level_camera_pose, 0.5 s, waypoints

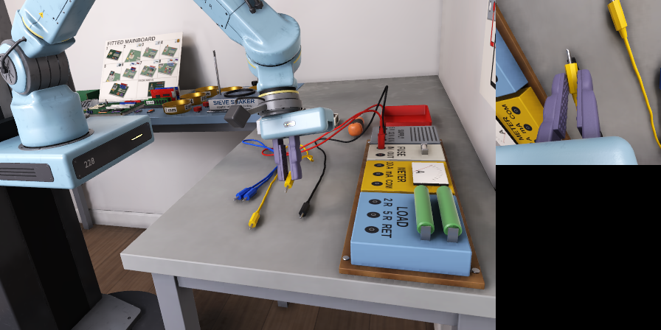R 32 228 553, 0 93 -36, -86 18 48, 10. Base. Camera 296, -4 35 93, 99 12 0
R508557388500593464414518548010 B500500500

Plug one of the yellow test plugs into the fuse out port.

R522553400531595494441524577000
